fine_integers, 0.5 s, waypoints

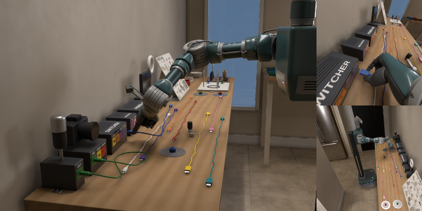R 620 -133 53, 50 -10 -86, -11 -99 5, 5, tips 17 33 125, 17 60 126, 7 45 62, -10 43 56, -22 42 51. Base. Camera 345 1136 454, 14 -96 -23, -99 -14 -2
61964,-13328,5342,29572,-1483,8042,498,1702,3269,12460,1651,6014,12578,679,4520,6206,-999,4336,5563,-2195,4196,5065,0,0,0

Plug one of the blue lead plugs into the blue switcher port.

62375,-13387,5411,29844,-1432,7825,0,1802,5067,11862,1868,4119,11882,688,4447,6240,-1012,4360,5552,-2122,4116,5127,7,14,0
